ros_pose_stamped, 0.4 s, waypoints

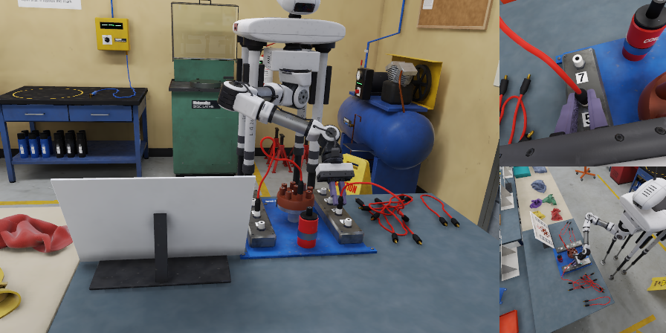R 776 36 95, 67 2 -75, 1 -100 -1, 15. Base. Camera 1870 -416 605, -93 14 -33, 14 99 4
pose: {position: {x: 0.7761, y: 0.0361, z: 0.0949}, orientation: {x: -0.934, y: -0.003, z: -0.357, w: 0.007}}
gripper: {position: 0.0155}
base: {forward: 0.0000, left: 0.0000, turn_left: 0.000}

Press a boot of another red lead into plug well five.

pose: {position: {x: 0.7762, y: 0.0365, z: 0.0962}, orientation: {x: -0.934, y: -0.004, z: -0.357, w: 0.009}}
gripper: {position: 0.0282}
base: {forward: -0.0001, left: -0.0001, turn_left: 0.000}
